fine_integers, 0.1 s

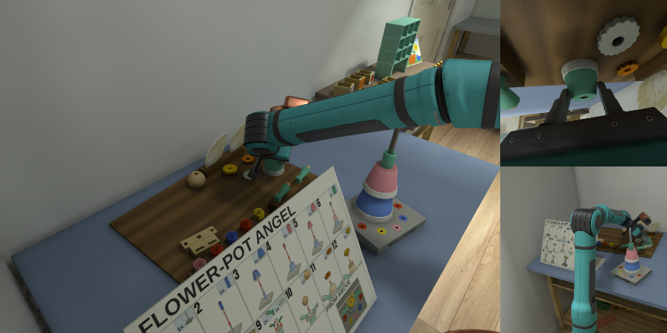R 833 12 53, 34 -58 -74, 87 50 0, 49. Base. Camera 309 607 586, 59 -56 -58, -68 -73 1
83349,1203,5303,12305,21341,-4752,4887,0,0,0

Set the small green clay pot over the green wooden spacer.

83340,1135,5717,12301,21346,-4766,4323,2,3,-1
